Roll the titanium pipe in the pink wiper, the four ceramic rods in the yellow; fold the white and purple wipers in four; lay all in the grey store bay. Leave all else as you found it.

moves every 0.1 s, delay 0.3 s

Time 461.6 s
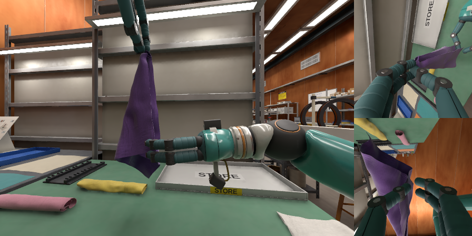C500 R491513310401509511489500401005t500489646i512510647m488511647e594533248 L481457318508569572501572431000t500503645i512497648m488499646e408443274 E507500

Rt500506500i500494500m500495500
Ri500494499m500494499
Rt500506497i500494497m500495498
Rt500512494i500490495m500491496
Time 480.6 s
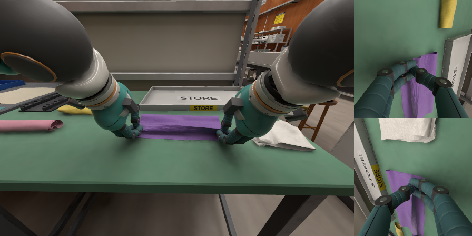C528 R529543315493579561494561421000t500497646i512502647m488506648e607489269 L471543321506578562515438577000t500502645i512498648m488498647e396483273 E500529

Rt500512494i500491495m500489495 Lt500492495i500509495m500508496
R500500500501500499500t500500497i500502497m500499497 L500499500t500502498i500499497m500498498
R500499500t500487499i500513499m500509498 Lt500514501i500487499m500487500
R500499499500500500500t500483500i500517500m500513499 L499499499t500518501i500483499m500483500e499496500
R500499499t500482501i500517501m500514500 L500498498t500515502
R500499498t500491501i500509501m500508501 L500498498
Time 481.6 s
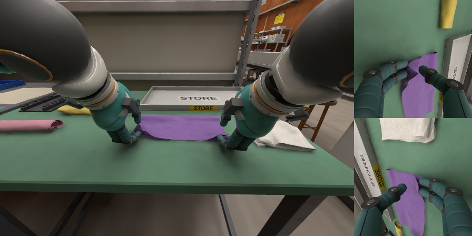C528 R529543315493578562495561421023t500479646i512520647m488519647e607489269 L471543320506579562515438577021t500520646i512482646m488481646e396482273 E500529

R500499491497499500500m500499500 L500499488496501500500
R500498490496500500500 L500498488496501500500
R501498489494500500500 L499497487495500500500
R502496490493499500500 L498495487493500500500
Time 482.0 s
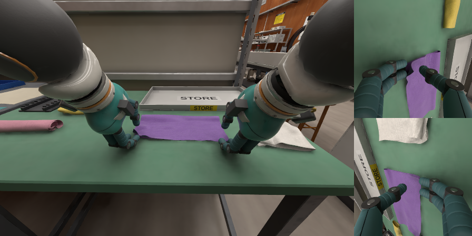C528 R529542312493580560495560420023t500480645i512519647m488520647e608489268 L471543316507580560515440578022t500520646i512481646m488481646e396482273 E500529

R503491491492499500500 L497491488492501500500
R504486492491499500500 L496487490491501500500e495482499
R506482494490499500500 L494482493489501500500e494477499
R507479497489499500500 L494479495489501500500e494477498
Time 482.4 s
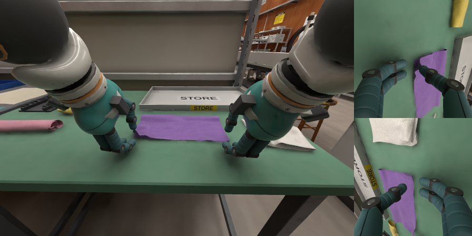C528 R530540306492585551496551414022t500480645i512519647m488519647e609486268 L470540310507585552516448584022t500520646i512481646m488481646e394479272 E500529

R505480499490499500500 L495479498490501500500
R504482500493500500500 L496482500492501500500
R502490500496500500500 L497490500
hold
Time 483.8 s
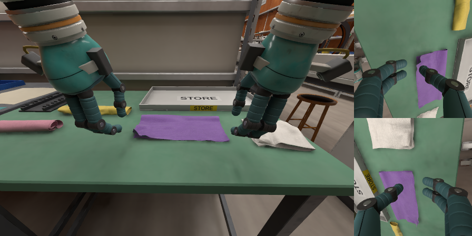C528 R530529306494595532485531406043t500469646i512529647m488529647e608476271 L467530307508593535518465592022t500520646i512481646m488481646e391468271 E500529

R486502510496517504500
R486502510495517503500
R486502509495517504500
R486503509496518504500
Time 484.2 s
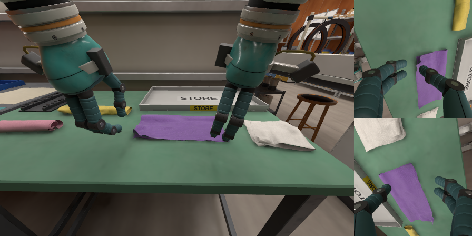C528 R524530310496596527460523411083t500449646i512549647m488549647e599479276 L467530307508593535518465592022t500520646i512481646m488481646e391468271 E500529

R487504510496518504500
R487503510496517503500
R487503510496517503500
R487503510496517502500
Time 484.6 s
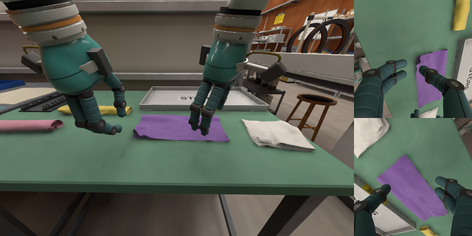C528 R517531315497598521434513426084t500449646i512550647m488550647e589482281 L467530307508593535518465592022t500520646i512481646m488481646e391468271 E500529

R486504511497518501500
R485504511497518501500
R485504511497517501500
R485505512497517501500
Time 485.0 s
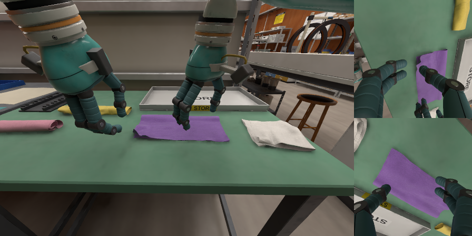C528 R512533319498599515418507443084t500449646i512550647m488550647e583484283 L467530307508593535518465592022t500520646i512481646m488481646e391468271 E500529

R486507511496518501500
R488508510496518502500
R490509508497518502500
R493511506497517501500
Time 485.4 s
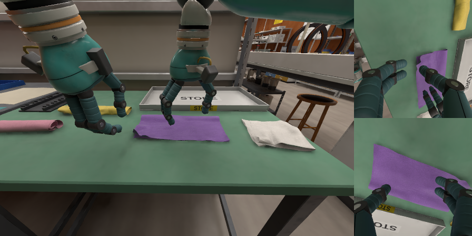C528 R505535324500599510405503469084t500449646i512550647m488550647e570485285 L467530307508593535518465592022t500520646i512481646m488481646e391468271 E500529

R496514503497515501500
R499516501499511500500e497505499
R500515500500506500500
R500508500
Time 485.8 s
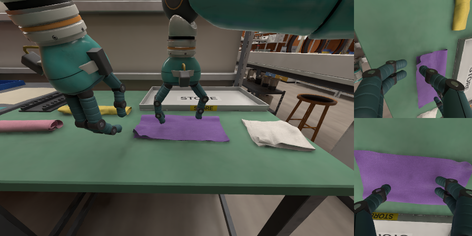C528 R501539327500600505400501493084t500449646i512550647m488550647e565487285 L467530307508593535518465592022t500520646i512481646m488481646e391468271 E500529

R500503500
hold
hold
hold
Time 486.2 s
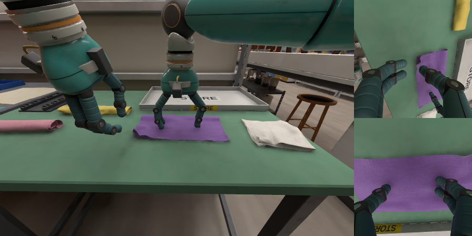C528 R501544327500600504400500504084t500449646i512550647m488550647e564489285 L467530307508593535518465592022t500520646i512481646m488481646e391468271 E500529

hold
R500501500
hold
R500501500
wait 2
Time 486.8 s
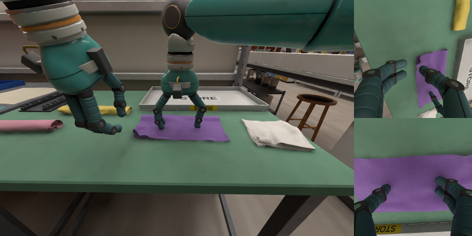C528 R501545327500600504400500503084t500449646i512550647m488550647e564489285 L467530307508593535518465592022t500520646i512481646m488481646e391468271 E500529

R500501500499500501500
R501503500499500502500
R501504501499500502500
hold
R500502500
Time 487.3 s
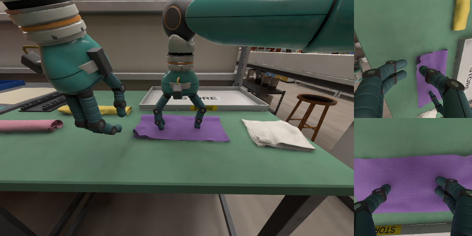C528 R501545327499600503400499503084t500449646i512550647m488550647e564489285 L467530307508593535518465592022t500520646i512481646m488481646e391468271 E500529

hold
hold
R500501500i500501500
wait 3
R500501500500499501500
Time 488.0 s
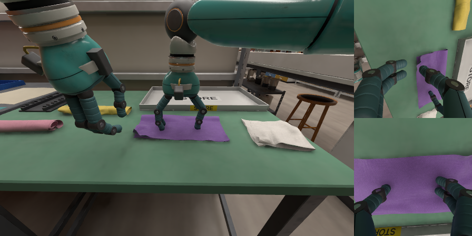C528 R501546328498600502400498504085t500449646i512550647m488550647e565490285 L467530307508594535518465592022t500520646i512481646m488481646e391468271 E500529

R500501498499496501500
R500501497499492501500
R501501495499487501500
R501501494500484500500
R501501493500482500500
R501501493500482501500
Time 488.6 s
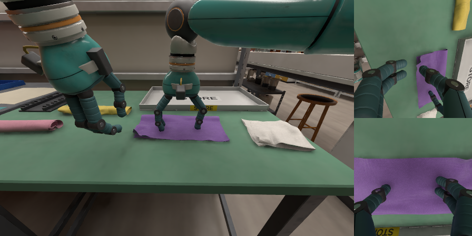C528 R501545327498600501400498498085t500448646i512550647m488550647e565490285 L467530307508593535518465592022t500520646i512481646m488481646e391468271 E500529

R502501493499482501500
R501501493499482500500
R501501494500482500500
R500501494500482500500t500500499
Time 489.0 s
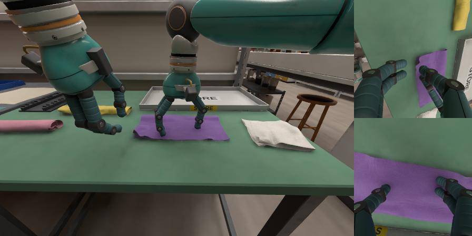C528 R502545324498600501404498473085t500448646i512550647m488550647e567490284 L467530307508593535518465592022t500520646i512481646m488481646e391468271 E500529

R501501494499482500500
R501501494499482501500
R501501494500482501500
R500501494500482500500
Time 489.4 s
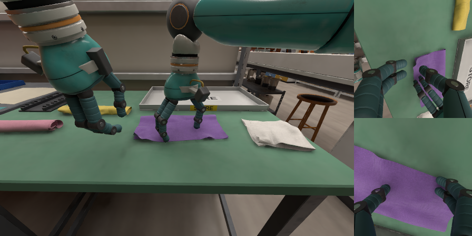C528 R502546321498600500415498448085t500448645i512550647m488550647e569489284 L467530307508593535518465592022t500520646i512481646m488481646e391468271 E500529

R500501495499483500500t500501501
R500501497499483500500
R501501499500482500500t500502501
R501502501500482500500
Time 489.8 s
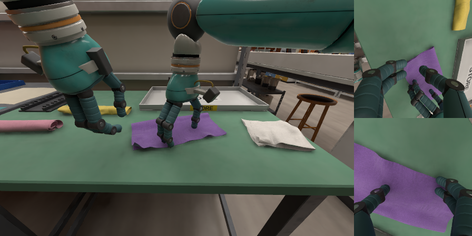C528 R503546318498600499432498427086t500447645i512550647m488550647e570489284 L467530307508593535518464592022t500520646i512481646m488481646e391468271 E500529

R500501502500483501500
R500501502499483501500
R500501502499482500500
R500501502500482500500
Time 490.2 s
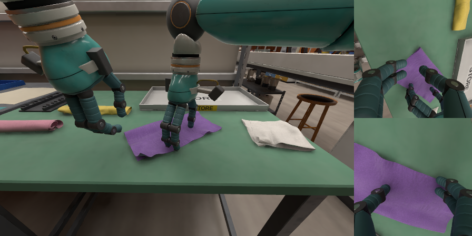C528 R503546318499600498454498411085t500448645i512551647m488550647e570488284 L467530307508593535518464592022t500520646i512481646m488481646e391468271 E500529

R500501502500482500500
R501501502499483500500
R500501502499486500500
R500501501500490500500
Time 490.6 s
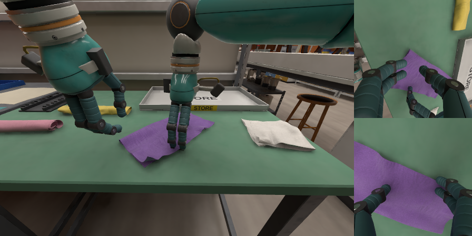C528 R503545318499600498478498402085t500449645i512551647m488550647e570487285 L467530307508594535518465592022t500520646i512481646m488481646e391468271 E500529

R500501500500495500500
hold
hold
hold
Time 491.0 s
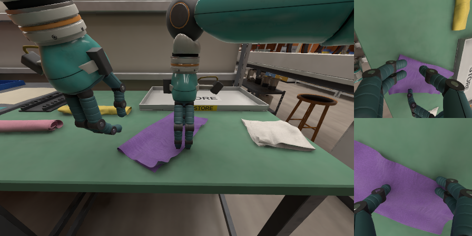C528 R503546319500600498500498400084t500449645i512551647m488550647e570487285 L467530307508593535518464592022t500520646i512481646m488481646e391468271 E500529

hold
R500495501t500508500i500492499m500493499 L503500507498502500500t500505500i500495501m500495501
R500488501499502500500t500512500i500489500m500489500 L505500514495505501500
R500485501500507501500i500488500m500489500 L509500520493507502500i500496500m500496500
R500487500501513502500t500507500i500488500m500488500 L512500524492509502500
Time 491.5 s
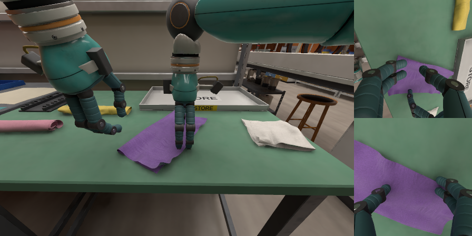C528 R503545319500600498501498400084t500449645i512550647m488550647e570487285 L467530307508594534518465592023t500520646i512481646m488481646e391468271 E500529

R501490499501516502500i500488500m500488500 L515500524491510502500
R502492499501517501500t500511500i500488500m500488500 L517500523490511502500
R502493498501517501500t500511500i500489500m500489500 L518503522490511502500
R502494498501517502500t500512500i500495500m500495500 L519507520490510501500
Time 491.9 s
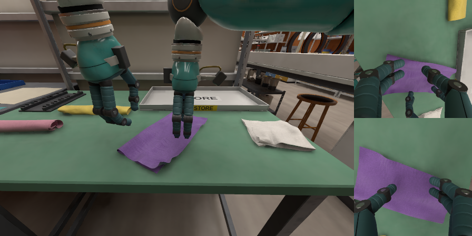C528 R503540319498600499488499401059t500461646i512536647m488537647e571484285 L471530316508597523530476592032t500525646i512477646m488476647e397467275 E500529

R502495497501517502500t500505500i500496500m500496500 L520511517491510501500
R502497497501516502500t500504499i500497499m500496499 L520512515492509502500
R502499498500513501500t500511497i500490498m500490498 L516510511493507502500
R502500499500509501500t500501500i500499500m500499500 L511508506495504501500
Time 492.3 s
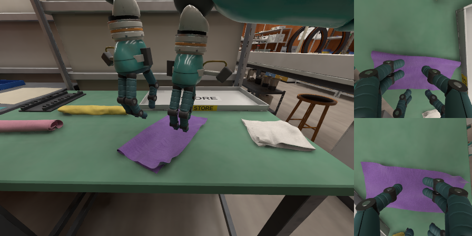C528 R504537318495600501463500407036t500473646i512526647m488526647e574484285 L479532325508599506544491589032t500525646i512476646m488476646e411469282 E500529

R500500499 L505505503498502500500
R500500499500501500500i500504501m500504501
hold
R500500500
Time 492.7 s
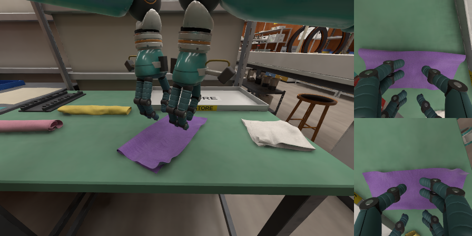C528 R505536317494600503447499415028t500477645i512522646m488521646e576486284 L485536329506600496553501585032t500525646i512476646m488476646e425472286 E500529

Rm500501500 L500500500
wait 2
R499502501 L500502500
R499505501 L501505500
R499508501500501500500 L501508501
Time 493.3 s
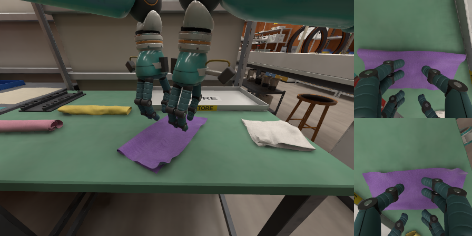C528 R505536317494600503447499415032t500475645i512523646m488524647e576485284 L485536329506600496553500585032t500525646i512476646m488476646e425472286 E500529

R500509501 L501509501500501500500
R500510501 L500510501
R499511501 L500510501
R499511500 L500510501
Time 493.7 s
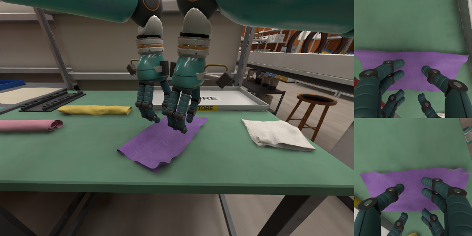C528 R504538318494600503446499416032t500475645i512523646m488524647e576486284 L486538330506600496553500585032t500525646i512476646m488476646e425473286 E500529

R500510500 L500510500
R500507500 L500508500
R500505500 L501505500
hold
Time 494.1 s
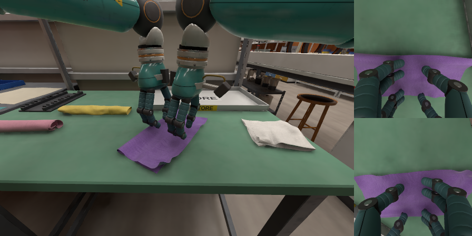C528 R504543318494600503446499416032t500475645i512523646m488524647e575489283 L486543330506600496554500584032t500525646i512476646m488476646e426476286 E500529

R500501500 L500501500
hold
hold
R500501500 L500501500
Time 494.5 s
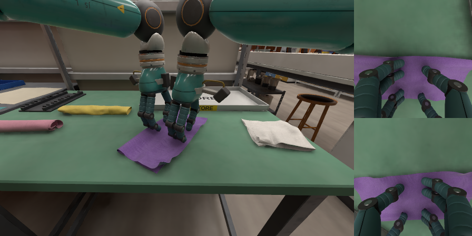C528 R504545318494600503446499416032t500475645i512523646m488524647e575490283 L486545330506600496554500584032t500525646i512476646m488476646e426477286 E500529

R500502500 L500502500
R500503500 L500503500
R500503500 L500503500
R500503500 L500503499
R500503500 L500504499
Ri500501501 L500504500
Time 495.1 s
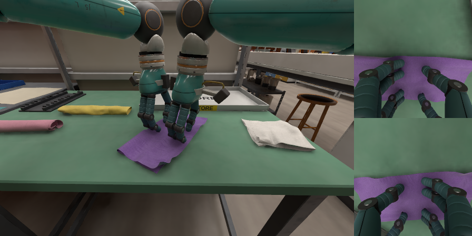C528 R504545318494600503446499416032t500475645i512523646m488524647e575490283 L486545330506600496554500584032t500525646i512476646m488476646e426477286 E500529

Ri500502501 Li500499501
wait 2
Ri500503501 L500504500499500501500
R501503501498500501500t500501500 L499503500497501502500
L499503500496501502500i500499501
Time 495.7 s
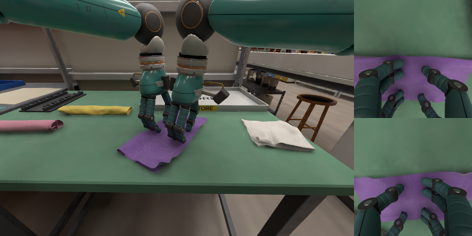C528 R504546318494600503446499416032t500475645i512523646m488524647e575490283 L486546330506600496554500584031t500525645i512477646m488476646e426478286 E500529

R501502500 Lt500501500i500499501
Ri500502501 L499503499499500501500
hold
Rt500499501 Lt500501501
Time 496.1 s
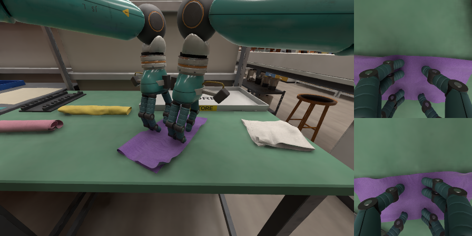C528 R504545318493600502446498416031t500476645i512524646m488524647e575490283 L486546330504600493554504584032t500524645i512476647m488476646e428478286 E500529

Li500500499
Ri500502501
Rt500505500i500496500m500495500 Lt500496500i500506499m500505500
R501503500i500495500 Li500504500
Rt500506500i500495500m500495500 Lt500496500i500504500
Rt500505500i500495500m500495500 Lt500496500i500504500m500505500
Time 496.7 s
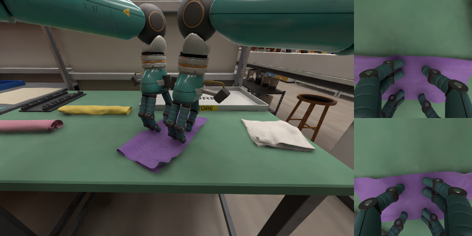C528 R504545318493600502446498416032t500475646i512524647m488524647e575490283 L486546330504600493554504584032t500525645i512476646m488476646e429477286 E500529

Rt500505500i500495500m500495500 Lt500496500i500504500m500505500
Rt500505500i500495500m500495500 Li500504500m500505500
Rt500505500i500495500m500495500 L499504499t500497500i500504500m500505500
Rt500505500i500496500m500495500 Lt500497501i500504500m500505500
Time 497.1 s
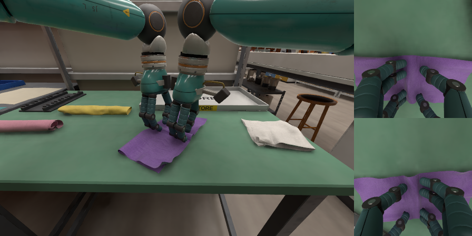C528 R504545318493600502446498416021t500481645i512520647m488518647e575490283 L486546330504600493554504584023t500521645i512481646m488481646e429478286 E500529

Rt500505500i500496500m500495500 Lt500497501i500504501m500505500
Rt500505500i500496500m500495500 Lt500497501i500504501m500505500
Rt500505500i500496500m500494500 Lt500496500i500505500m500505500
R500504500t500501500i500495500m500494499 Lt500495500i500505500m500505500
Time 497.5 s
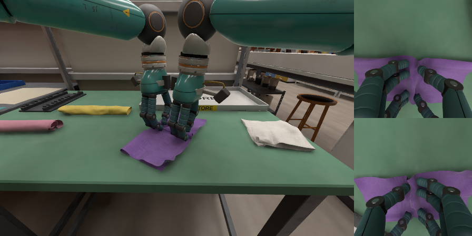C528 R504545318493600502446498416009t500487645i512514646m488513647e575490283 L486546330504600493554504584014t500517645i512485646m488487647e429478286 E500529

Rm500493499 L499504500t500495500i500505500m500506500
Rt500500499i500499500m500492499 Lt500496500i500505500m500506500
R501503500 Lt500496500i500505500m500506499
Rt500502499i500498499m500498499 Lt500496500i500504500m500506499
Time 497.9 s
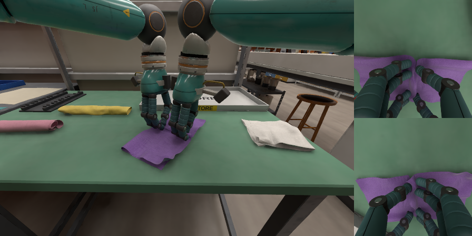C528 R504545318493600502446498416005t500489646i512512647m488509648e575490283 L486546330504600493554504584003t500511645i512491646m488492647e429478286 E500529

Rt500507497i500494498m500496497 L499503500t500495500i500505500
Rt500512495i500491497m500493496 L499503500t500495500i500505500
Rt500514494i500489496m500491495 Lt500495500
Lt500498499i500501499
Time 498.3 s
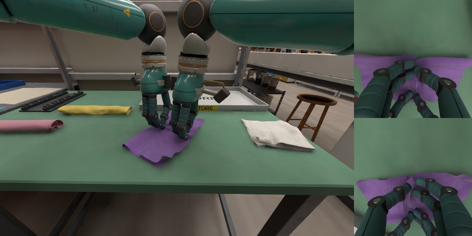C528 R504545318493600502447497416003t500488646i512512647m488504647e575490283 L486546330504600493554504584000t500509646i512495646m488496647e429478286 E500529

R501503500 Lt500493497i500505498m500506498
Lt500488494i500509496m500510496
Lt500486493i500511495m500511495
R501504500
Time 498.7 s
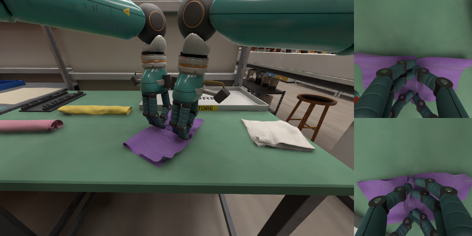C528 R504545318493600502447497416000t500491645i512509645m488503646e575490283 L486545330504600493554504584000t500506646i512498647m488498647e429477286 E500529

L500504500
hold
hold
L499504500
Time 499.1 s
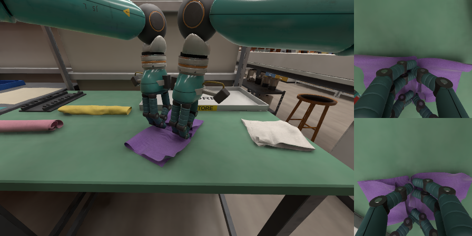C528 R504545318493600502447497416000t500492645i512507645m488504646e575491283 L486546330504600493554504584000t500504645i512499646m488501646e429477286 E500529

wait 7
R501503500
hold
hold
L499503501
hold
hold
hold
R501501500 L499501500
R501497500 L499497500
R501493500 L499493501
R500489500 L500489500
R500488499 L500488499
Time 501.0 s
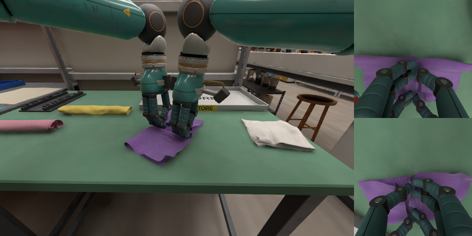C528 R504545318493600501446497416000t500492645i512507645m488504646e575490283 L486546330504600492554504584000t500503645i512500646m488501646e429477286 E500529

R500489499 L501488500m500509495
R500489500 L500488501
R500489500 L500489500
R500492500 L500492500t500503501i500495501m500495500
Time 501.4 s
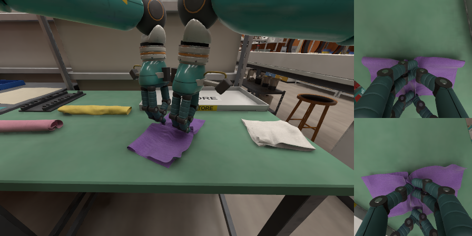C528 R504540318493600502446498416000t500492644i512506645m488504646e575488284 L486541330504600493554504584000t500502645i512501645m488501646e428475286 E500529

R500495500 L500495500
Li500496501
Lt500500499i500499500m500499500
Lt500501500
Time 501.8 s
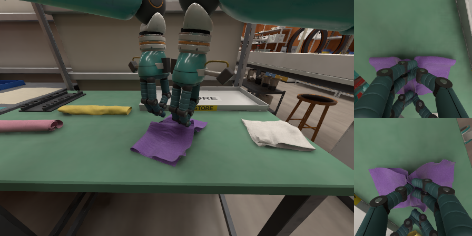C528 R504536318493600501446497416000t500492644i512506645m488504646e575486284 L486536330504600493554504584000t500503645i512499646m488499646e428473287 E500529

Li500499500m500499500
R500500500 Lt500501500
L500500500
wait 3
L502500500498500498500t500503500i500496501m500496501
L504500500496500496500t500514502i500486502m500487502
Lt500525502i500475502m500476502
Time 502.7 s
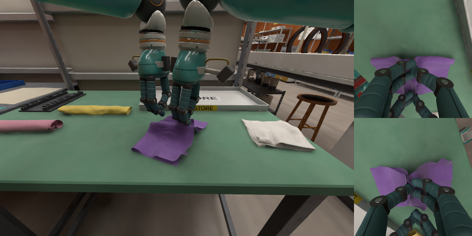C528 R504535318493600501446497416000t500492644i512506645m488504646e575486284 L486536330504600493554504584000t500503644i512498645m488498646e428472287 E500529

L501500500499500499500t500525501i500475501m500476501
L500500500
Lt500507500i500492500
Lt500502500
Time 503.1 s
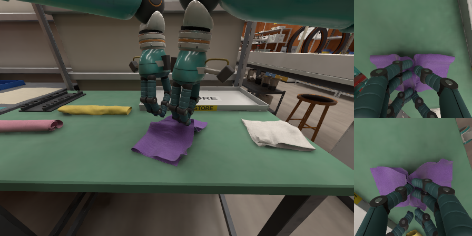C528 R504536318493600501446497416000t500492644i512506645m488504646e575486284 L487536330507599489554505584011t500515645i512487647m488487647e429473287 E500529

Lm500499500
Lt500499500i500501500
Lm500501499
hold
Lt500499500
hold
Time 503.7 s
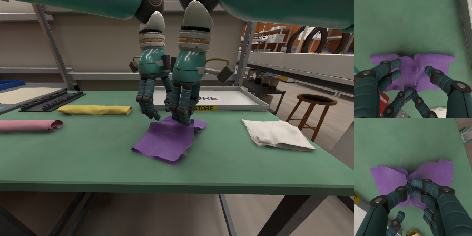C528 R504536318493600501446497416000t500492644i512506645m488504646e575486284 L487535330507599489554505584041t500530645i512471647m488472646e428473287 E500529

R500501500500500501500 L502501500499500498500
L505501500498500496500
R500501500501500501500 L506504500497500495500
R500501500 L506506499496500495500
R501502500501500502500 L505508499497500495500
R500502500501500502500 L504509499498500496500
